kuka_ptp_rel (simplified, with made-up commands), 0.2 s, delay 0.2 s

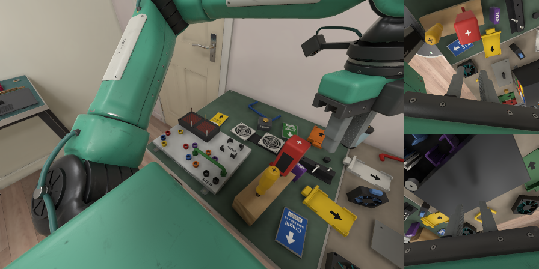R joints 108 59 -96 83 -66 107 54, 581 -417 178, -22 19 -96, -45 -89 -8, 28. L joints 123 26 -86 113 125 -82 -35, 402 -6 281, -1 -21 -98, 83 -55 11, 26. Torso joints 483. Base. Camera 114 52 475, 51 48 -71, 68 -73 0

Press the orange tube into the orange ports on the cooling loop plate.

SET_base({forward 0.8, left -32.6, turn_left 0.07})
